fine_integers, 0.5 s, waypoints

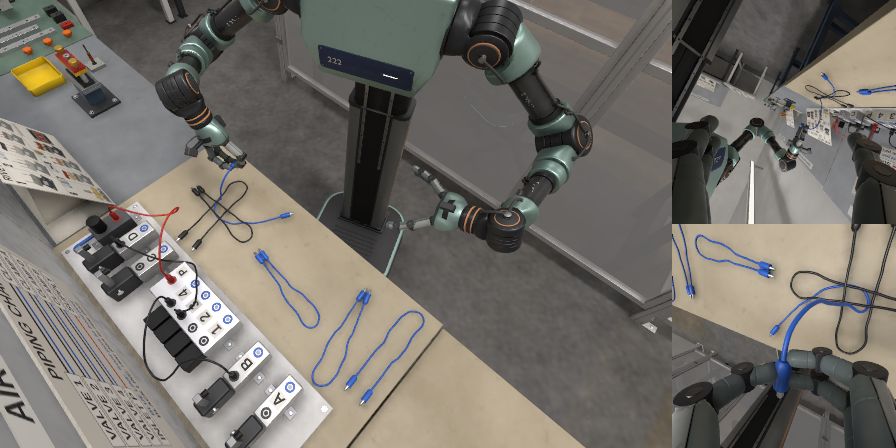R 356 -255 1021, 1 40 -92, -7 -91 -40, 6, tips 0 -13 128, 12 10 130, -12 9 131. L 302 187 1062, -23 -91 -34, 93 -10 -36, 126, tips 0 75 145, 12 -74 147, -12 -74 147. Base. Camera 833 212 1780, -48 -18 -86, -39 92 2
35641,-25550,102100,-27293,1026,82,610,0,-1336,12808,1151,1033,13037,-1152,934,13132,30208,18741,106211,14534,16869,-13914,12610,0,7512,14545,1152,-7405,14655,-1152,-7405,14655,0,0,0

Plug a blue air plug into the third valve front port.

36785,-26895,114431,-23873,-4399,227,0,0,416,11719,1151,-464,12136,-1151,-869,12017,30199,18759,106208,14541,16866,-13908,12610,0,7516,14543,1152,-7410,14652,-1151,-7410,14652,14,34,-1
